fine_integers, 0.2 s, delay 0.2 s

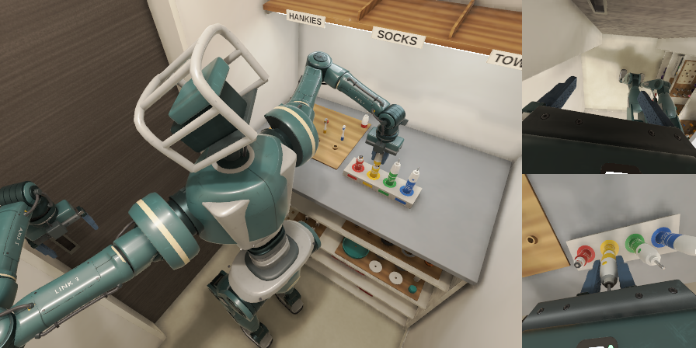R -106 -531 132, 1 -8 -100, -99 -11 0, 26. L 311 402 251, 0 0 -100, 0 -100 0, 110. Base. Camera -375 241 943, 51 -40 -76, -69 -72 -9
-10598,-53057,13160,22971,-20622,989,2632,31137,40226,25095,31412,28,23,11000,0,0,0

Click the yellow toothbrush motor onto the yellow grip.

-10644,-52613,12327,22359,-20086,2172,42,31130,40193,25105,31413,27,25,11000,-15,10,0
